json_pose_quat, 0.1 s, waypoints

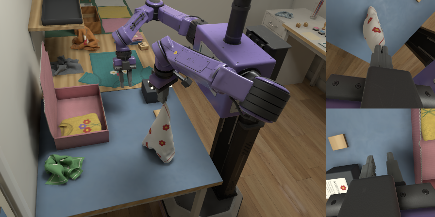R 426 -182 167, 0 30 -95, 100 -2 0, 25. L 352 99 289, -6 -14 -99, -89 -44 12, 1. Base. Camera 631 825 896, -28 -71 -64, -95 31 7
{"right": {"position": [0.426, -0.182, 0.167], "rotation": [0.107, -0.706, -0.692, -0.106], "gripper": 0.025}, "left": {"position": [0.352, 0.099, 0.289], "rotation": [0.076, 0.848, -0.524, 0.009], "gripper": 0.001}, "base": [0.000, 0.000, 0.000]}

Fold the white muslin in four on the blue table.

{"right": {"rotation": [0.107, -0.706, -0.692, -0.110]}, "left": {"position": [0.376, 0.120, 0.262], "rotation": [0.074, 0.849, -0.523, 0.009], "gripper": 0.004}, "base": [0.000, 0.000, -0.001]}
